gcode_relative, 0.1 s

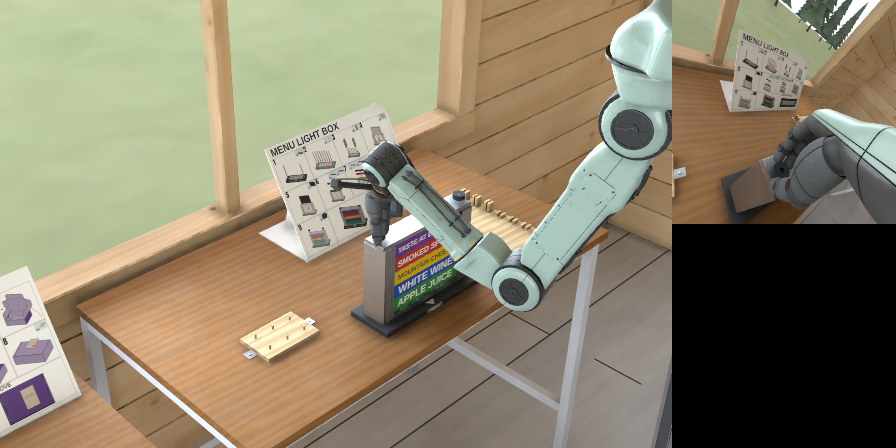R 555 -262 246, 0 0 -100, 10 -100 0, 23, tips 20 33 149, 31 74 150, 8 76 150, -13 52 68. Base. Camera 225 1484 1344, 20 -83 -52, -97 -23 -1

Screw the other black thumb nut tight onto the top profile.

G91 G1 X1.0 Y-1.6 Z0.1 A-0.2 B0.1 C0.0 S23.8
M100 (index) -0.3 1.0 0.2
